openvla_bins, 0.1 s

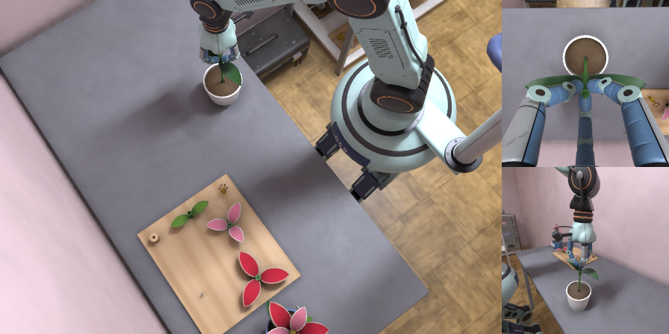R -77 -279 1285, 0 29 96, 9 95 -28, 8, tips 0 -12 146, 11 5 146, -11 6 145. Base. Camera 2160, 0 -29 -96

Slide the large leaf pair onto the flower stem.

129 132 140 128 128 128 0 128 128 128 128 128 128 128 128 128 128 128 128
